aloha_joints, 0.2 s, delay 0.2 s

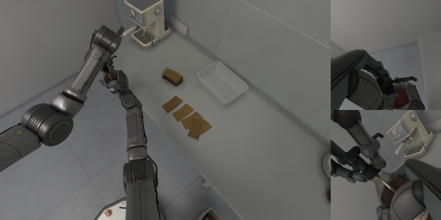R joints 36 -11 51 68 -21 5, 810 113 170, 25 94 -23, 97 -26 0, 18, tips 17 30 146, 24 70 147, 6 60 147, -15 71 144, -33 105 130. L joints 62 -11 51 -34 -107 89, 797 73 257, 6 -5 -100, -27 -96 3, 24, tips 19 -34 148, 27 -76 149, 8 -76 149, -12 -51 67, -26 -50 61. Torso joints 877. Camera 260 -273 900, 47 7 -88, 9 -100 -3
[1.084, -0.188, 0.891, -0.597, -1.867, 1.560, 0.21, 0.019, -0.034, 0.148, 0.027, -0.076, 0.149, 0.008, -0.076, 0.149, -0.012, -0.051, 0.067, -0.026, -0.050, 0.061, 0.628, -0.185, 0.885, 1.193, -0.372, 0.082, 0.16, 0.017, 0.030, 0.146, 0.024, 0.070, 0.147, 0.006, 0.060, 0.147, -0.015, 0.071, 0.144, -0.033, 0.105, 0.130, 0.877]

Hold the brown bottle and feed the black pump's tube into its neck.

[1.075, -0.191, 0.888, -0.601, -1.856, 1.566, 0.08, 0.021, -0.052, 0.143, 0.026, -0.065, 0.146, 0.008, -0.070, 0.147, -0.012, -0.050, 0.067, -0.025, -0.049, 0.060, 0.629, -0.185, 0.890, 1.161, -0.374, 0.108, 0.02, 0.021, 0.054, 0.140, 0.024, 0.059, 0.143, 0.005, 0.057, 0.145, -0.015, 0.069, 0.143, -0.032, 0.106, 0.130, 0.877]
